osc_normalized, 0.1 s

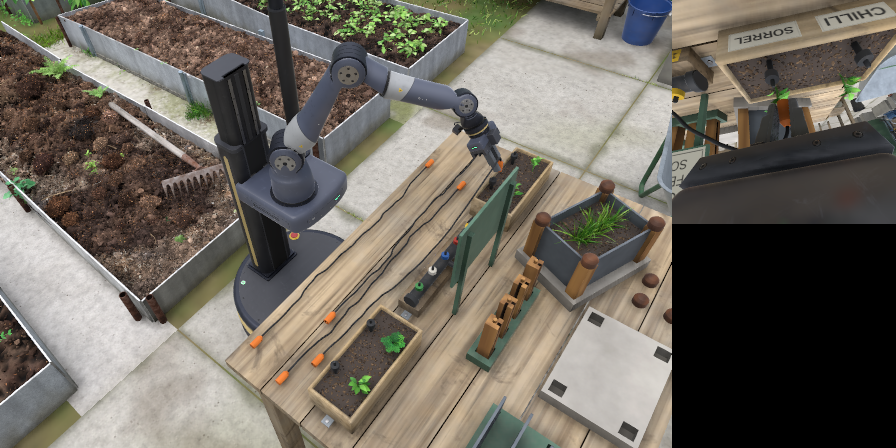R 615 324 159, 58 9 -81, -15 99 1, 17. Base. Camera 1018 -818 1220, -45 48 -75, 77 63 -6

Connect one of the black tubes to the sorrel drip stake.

[0.001, 0.001, -0.004, 0.000, 0.000, 0.000, 0.99, 0.000, 0.000, 0.000]
